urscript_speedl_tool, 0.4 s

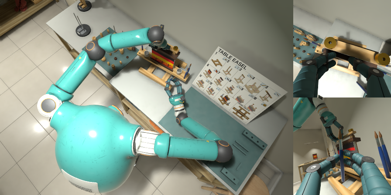R 127 931 460, -27 -34 90, 92 19 34, 6, tips 0 -13 145, 12 9 147, -12 10 146. L 60 836 630, 13 90 40, 94 1 -33, 30, tips 0 24 145, 12 -23 147, -12 -23 147. Base. Camera 1102, -2 93 36, 100 2 0

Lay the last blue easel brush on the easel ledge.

speedl(in_tool([-0.082, -0.113, 0.198, 0.02, -0.15, -0.13]), a=5) # right
rq_move(255) # right
set_thumb([0.000, 0.000, 0.000]) # right
set_index([0.000, 0.000, 0.000]) # right
set_middle([0.000, 0.000, 0.000]) # right
speedl(in_tool([0.000, 0.000, 0.000, 0.00, 0.00, 0.00]), a=5) # left
rq_move(192) # left
set_thumb([0.000, 0.000, 0.000]) # left
set_index([0.000, 0.000, 0.000]) # left
set_middle([0.000, 0.000, 0.000]) # left
set_base([0.000, 0.000, 0.000])
